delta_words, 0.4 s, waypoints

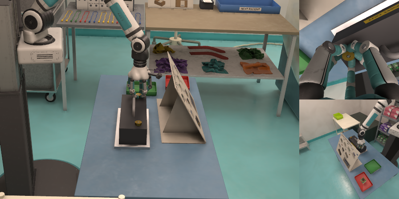R -15 873 1770, 0 100 0, -98 0 -19, 20, tips 0 -17 146, 11 -11 144, 14 9 146, -6 19 147, -16 -12 146. Base. Camera 1802, 2 45 89, 100 -4 0

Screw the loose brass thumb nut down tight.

R left 2 cw 14 close 15t501522485i484521486m469486479r509464476l528518479 B500500500
